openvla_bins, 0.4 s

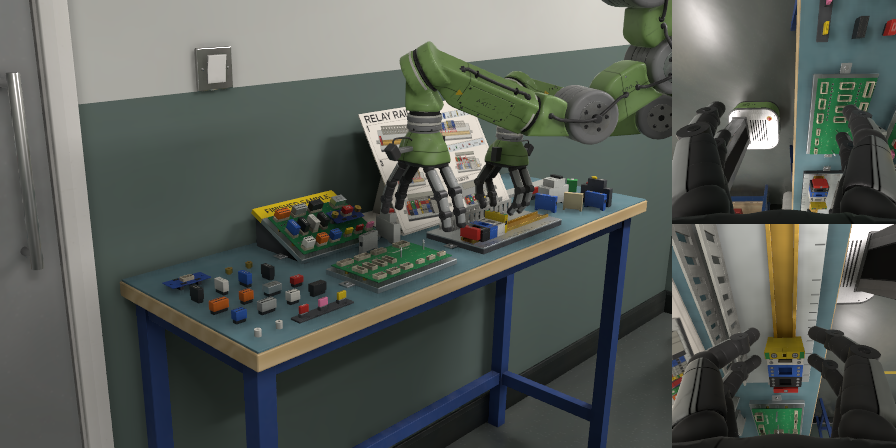R 376 -44 1742, -6 97 24, 68 22 -70, 54, tips 18 -34 147, 18 35 147, -18 37 147, -18 -37 147. L 153 -19 1365, 1 96 29, -65 -22 72, 126, tips 18 74 147, 18 -74 147, -18 -74 147, -18 74 147. Base. Camera 545, -1 -96 -29

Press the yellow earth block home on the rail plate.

128 126 127 128 128 128 61 128 134 128 128 123 128 128 122 128 128 134 128 128 128 128 128 128 128 255 128 128 128 128 128 128 128 128 128 128 128 128 128 128 128
